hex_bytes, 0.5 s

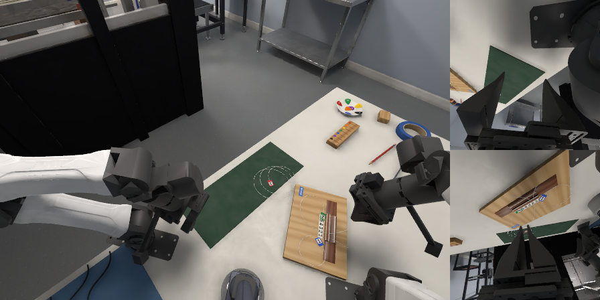R 329 526 227, -42 87 24, -63 -9 -77, 10. L -120 563 233, 24 93 27, -84 6 54, 75. Camera 642, 0 76 65, 100 0 0

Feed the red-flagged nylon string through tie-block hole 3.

5CF80F8B293194BBE4DDD800800800800800800000
